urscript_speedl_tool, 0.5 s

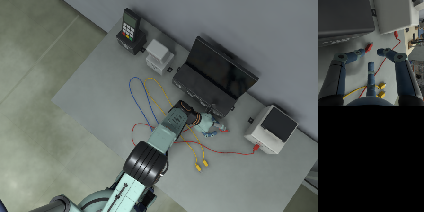R 250 1145 92, 74 64 -20, 9 -39 -92, 33, tips 0 -24 147, 21 12 147, -21 13 147. Base. Camera 1199, -2 99 17, 100 2 0

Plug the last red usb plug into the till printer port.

speedl(in_tool([-0.003, -0.001, 0.085, -0.02, -0.02, 0.04]), a=5)
rq_move(200)
set_thumb([0.000, 0.007, 0.000])
set_index([-0.006, -0.003, 0.000])
set_middle([0.005, -0.003, 0.000])
set_base([0.000, 0.000, 0.000])
